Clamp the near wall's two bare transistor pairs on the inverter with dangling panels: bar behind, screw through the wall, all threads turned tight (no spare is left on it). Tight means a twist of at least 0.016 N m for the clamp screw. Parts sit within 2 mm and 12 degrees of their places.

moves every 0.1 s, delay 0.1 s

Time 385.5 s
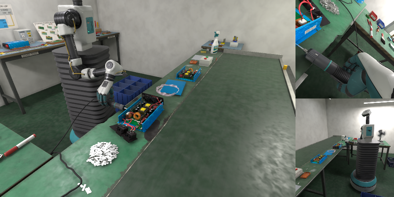C528 R439631482503600506453507412033t515519624i521567626m504567626r487567622l473564609e380600537

R501497500
hold
hold
hold
hold
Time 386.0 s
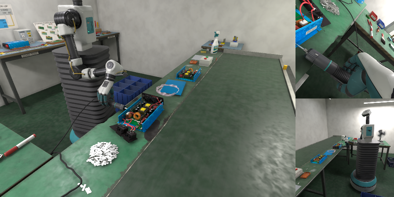C528 R440631482503600506453507412033t515519624i521567626m504567626r487567622l473564609e380600536

hold
hold
hold
R500497501
hold
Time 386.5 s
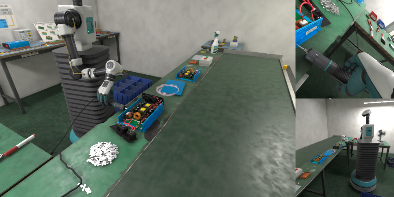C528 R440631482503600506453507412033t515519624i521567626m504567626r487567622l473564609e380600536

hold
hold
hold
Rt500530491l499499500
hold
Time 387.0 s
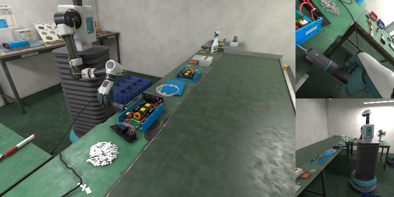C528 R440631482503600506453507412033t515519624i521567626m504567626r487567622l473564609e380600537

hold
Rl500498500
R501497500
hold
hold
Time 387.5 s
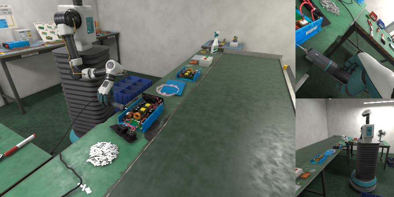C528 R440631482503600506453507412033t515519624i521567626m504567626r487567622l472564609e380600536

hold
hold
R501497501
hold
hold
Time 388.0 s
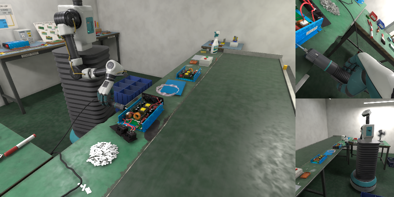C528 R440631481503600506453507412033t515519624i521567626m504567626r487567622l472564609e381600536

hold
R500496500
hold
hold
R501497501
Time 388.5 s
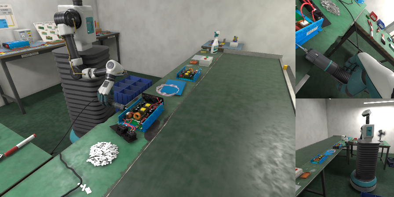C528 R440631481503600506453507412033t515519624i521566626m504567626r487567622l472564609e381600536

hold
Rl501498499
hold
hold
hold
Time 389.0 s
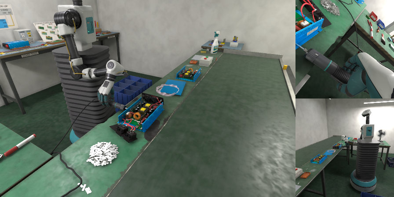C528 R441631481503600506453506412033t515519624i521566626m504567626r487567622l473563609e381600536

R500497500
hold
hold
hold
R501497501
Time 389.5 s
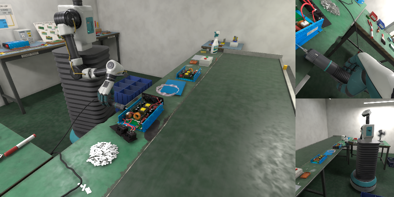C528 R441631481503600506453507412033t515519624i521566626m504567626r487567622l473563609e381600536

hold
hold
hold
hold
hold
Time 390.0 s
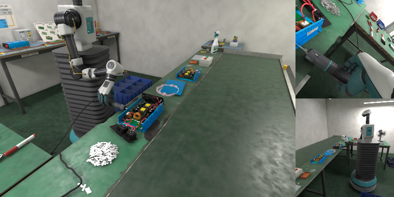C528 R441631481503600506453506412033t515519624i521566626m504567626r487567622l472563609e381600536

hold
hold
hold
hold
hold
